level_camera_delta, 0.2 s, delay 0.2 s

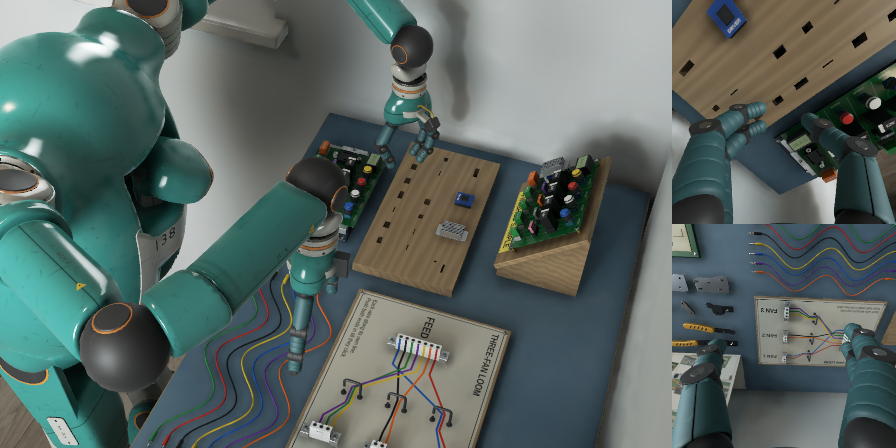R 19 1094 993, 0 100 0, 24 0 97, 126, tips 0 -75 146, 12 74 147, -12 74 147. L 186 1281 1573, 3 100 -2, -86 2 -50, 38, tips 0 28 145, 12 -27 146, -12 -28 146. Base. Camera 1357, 3 68 73, 100 -5 0

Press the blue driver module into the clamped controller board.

R500501500500500500500 L585516460500449503499t500500500i500500500m500500500 B500500500
